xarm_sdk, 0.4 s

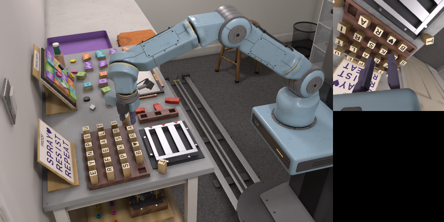R 687 50 132, -4 -7 -100, -74 67 -2, 29. Base. Camera 779 939 794, -18 -79 -58, -97 25 -3
arm.set_servo_cartesian([687.2, 50.4, 132.2, -179.1, -4.5, -132.2])
arm.set_gripper_position(343)
base.move(0.0, 0.0, 0.0)

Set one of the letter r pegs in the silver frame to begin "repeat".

arm.set_servo_cartesian([715.9, 86.9, 107.6, -177.8, -2.6, -116.1])
base.move(0.0, -0.1, 0.0)
